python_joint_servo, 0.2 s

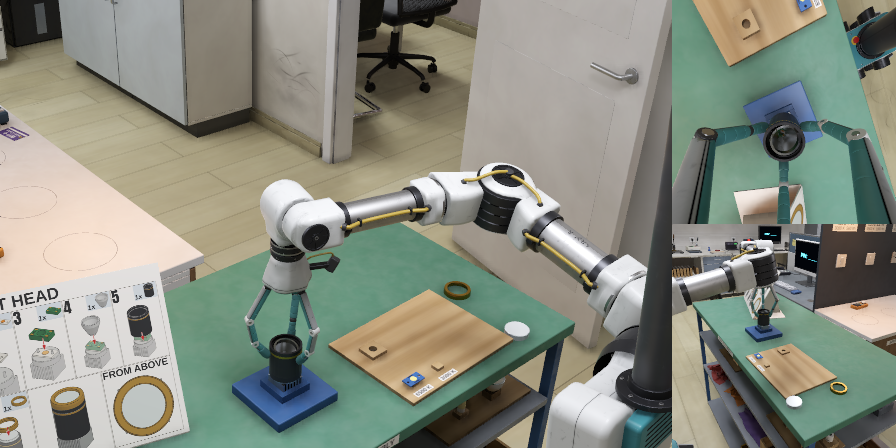R joints 107 10 -93 83 102 -90 -50, 626 71 111, 0 0 -100, -54 84 0, 53, tips 0 -32 199, 29 17 199, -29 16 199. Torso joints 288. Base. Camera -358 993 1170, 59 -62 -51, -71 -71 4
arm.servo_j([1.871, 0.174, -1.630, 1.448, 1.778, -1.578, -0.874])
arm.gripper.move(0.053)
arm.move_thumb(0.000, -0.032, 0.199)
arm.move_index(0.029, 0.017, 0.199)
arm.move_middle(-0.029, 0.016, 0.199)
torso.move(0.288)
base.move(0.000, 0.000, 0.000)

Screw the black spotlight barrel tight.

arm.servo_j([1.901, 0.173, -1.673, 1.447, 1.815, -1.544, -0.263])
arm.gripper.move(0.039)
arm.move_thumb(0.000, -0.020, 0.197)
arm.move_index(0.012, 0.007, 0.195)
arm.move_middle(-0.014, 0.007, 0.195)
